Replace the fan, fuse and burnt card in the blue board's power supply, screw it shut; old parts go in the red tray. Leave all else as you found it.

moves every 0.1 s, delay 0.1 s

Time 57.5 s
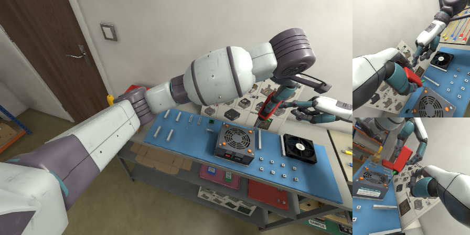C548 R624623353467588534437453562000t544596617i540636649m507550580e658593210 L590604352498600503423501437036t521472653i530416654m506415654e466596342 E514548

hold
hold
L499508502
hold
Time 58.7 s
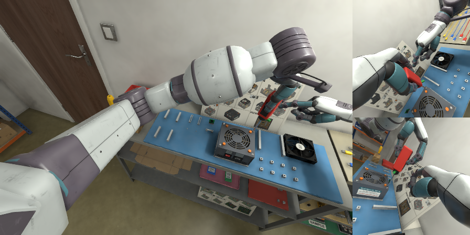C548 R624623353467588534437453562000t544596617i540636649m507550580e658593210 L589603352498600503423501437036t521472653i530416654m506415654e466596342 E514548

hold
hold
hold
hold
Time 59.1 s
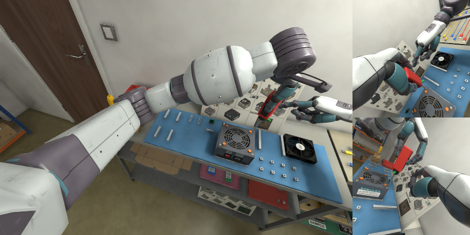C548 R624623353467588534437453562000t544596617i540636649m507550580e658593210 L589603352498600503423501437036t521472653i530416654m506415654e466596342 E514548

hold
hold
hold
hold
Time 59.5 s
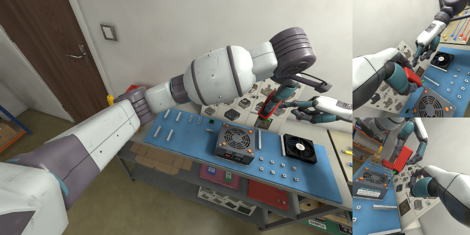C548 R624623353467588534437453562000t544596617i540636649m507550580e658593210 L589603352498600503423501437036t521472653i530416654m506415654e466596342 E514548

hold
hold
hold
L499497501
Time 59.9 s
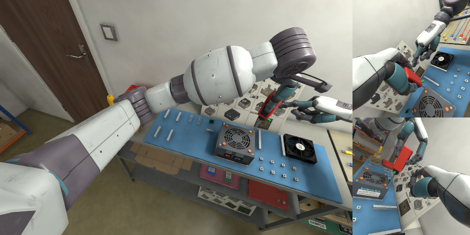C548 R624623353467588534437453562000t544596617i540636649m507550580e658593210 L589603352498600503423501437036t521472653i530416654m506415654e466596342 E514548

L498487497
L494484483e496485507
L488488465e490481509
L482495452e485481509
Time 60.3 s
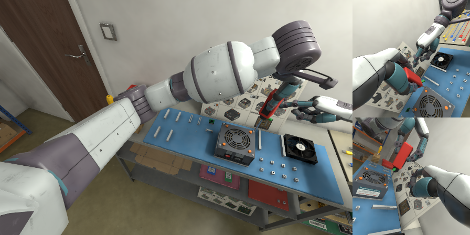C548 R624623352467588534437453562000t544596617i540636649m507550580e657592209 L587599346498600503423500437036t521472653i530415654m506415655e463591344 E514548

L480499448500500501500e487481509
L482501453e488476510
L486504463e492481507
L492508477e495494503
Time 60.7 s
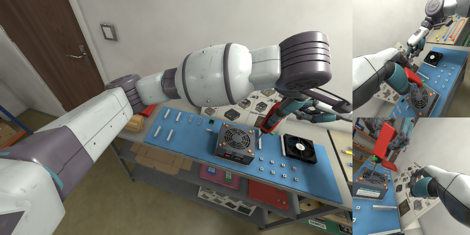C548 R624623353467588534437453562000t544596617i540636649m507550580e658593210 L580599328498600504423501437036t521472653i530415654m506415655e459584348 E514548

L496512489e498504499
L498510497
L500503500500500500500
hold
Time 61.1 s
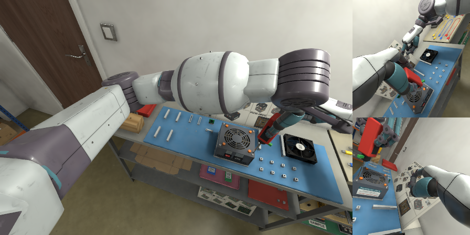C548 R624623353467588534437453562000t544596617i540636649m507550580e658593209 L578602323497600503423500437036t521472653i530415654m506415655e458585347 E514548

hold
hold
hold
L500501500
L500504499499500501500
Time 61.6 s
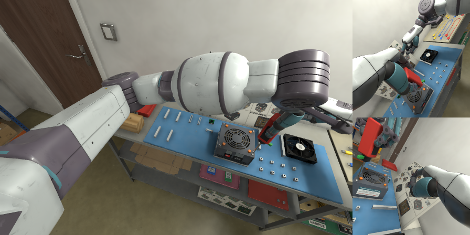C548 R624623353467588534437453562000t544596617i540636649m507550580e658593209 L578603323497600503423500437036t521472653i530415654m506415655e458585347 E514548

L501507498
L501509499499500500500
L500511500
L499510501
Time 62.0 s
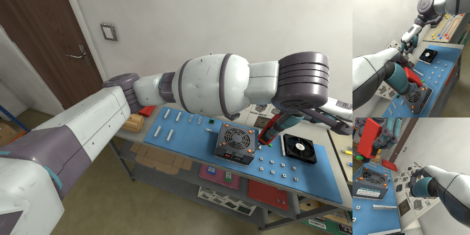C548 R624623353467588534437453562000t544596617i540636649m507550580e658593210 L579604323497600502423500437036t521471653i530416654m506415654e459586348 E514548

L499509501
L500508502
hold
L500508501
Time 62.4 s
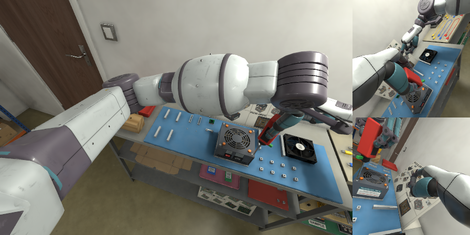C548 R624623353467588534437453562000t544596617i540636649m507550580e658593210 L579604323498600502423500437036t521472653i530416654m506415654e459586347 E514548

hold
hold
L500507501
hold
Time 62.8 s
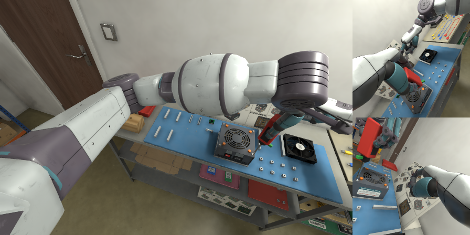C548 R624623353467588534437453562000t544596617i540636649m507550580e658593210 L579603323497600502423499437036t521472653i530416654m506415654e459586348 E514548

hold
hold
hold
hold
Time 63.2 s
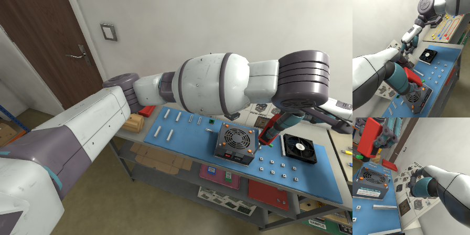C548 R624623353467588534437453562000t544596617i540636649m507550580e658593210 L579603323497600502423499437036t521472653i530416654m506415654e459586348 E514548

hold
hold
L499508501
L500508501
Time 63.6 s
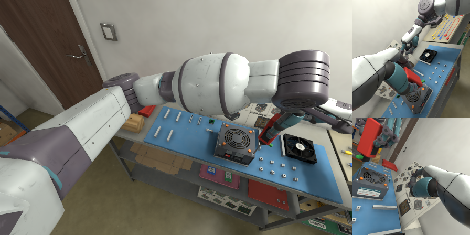C548 R624623353467588534437453562000t544596617i540636649m507550580e658593210 L579603323497600502423499437036t521472653i530416654m506415654e459586348 E514548

L500508501
hold
hold
L500508501
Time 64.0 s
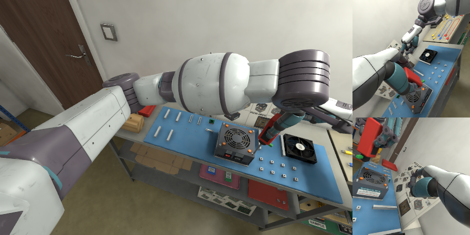C548 R624623353467588534437453562000t544596617i540636649m507550580e658593210 L579603323497600502423499437036t521472653i530416654m506415654e459586348 E514548

hold
hold
hold
hold
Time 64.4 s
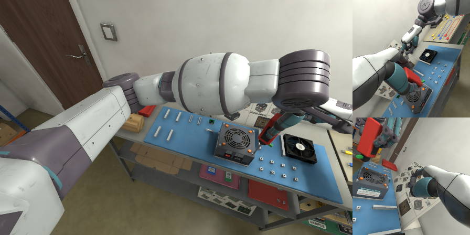C548 R624623353467588534437453562000t544596617i540636649m507550580e658593210 L579603323497600502423499437036t521472653i530416654m506415654e459586348 E514548

hold
L499507501
hold
hold
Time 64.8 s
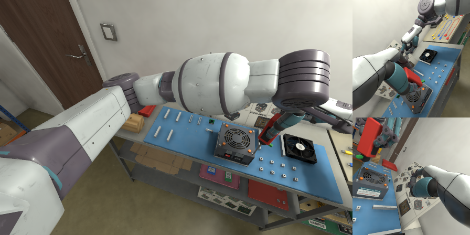C548 R624623353467588534437453562000t544596617i540636649m507550580e658593210 L579603323497600502423499437036t521472653i530416654m506415654e459586348 E514548

hold
L500507500
hold
hold
